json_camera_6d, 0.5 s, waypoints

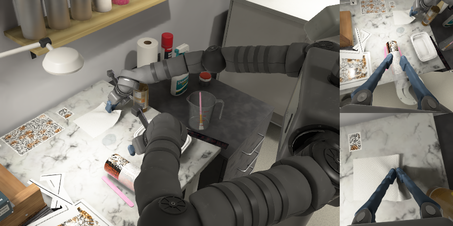R -266 -21 1495, -45 43 78, 62 -48 62, 1. L -99 108 1033, -37 24 90, 85 -30 43, 22. Camera 1047, 6 -76 -65
{"right": {"position": [-0.266, -0.021, 1.495], "rotation": [-0.647, -0.761, 0.053, 0.619, -0.482, 0.620], "gripper": 0.001}, "left": {"position": [-0.099, 0.108, 1.033], "rotation": [-0.374, -0.923, 0.091, 0.851, -0.303, 0.429], "gripper": 0.022}}

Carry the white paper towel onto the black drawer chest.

{"right": {"position": [-0.283, -0.049, 1.437], "rotation": [-0.647, -0.761, 0.056, 0.620, -0.482, 0.619], "gripper": 0.000}, "left": {"position": [-0.099, 0.108, 1.033], "rotation": [-0.374, -0.923, 0.091, 0.851, -0.303, 0.429], "gripper": 0.022}}
